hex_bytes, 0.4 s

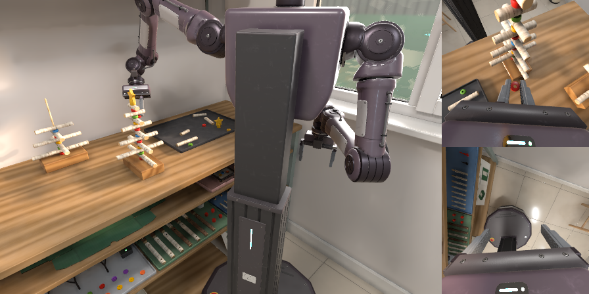R 385 588 989, 0 100 0, 90 0 -43, 110. L -358 419 1111, 8 82 -57, -99 0 -15, 19. Base. Camera 611, -1 47 88, 100 1 0

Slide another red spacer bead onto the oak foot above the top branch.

800800800800800800000975C4F62C5DF7EFAF7FFA800800800
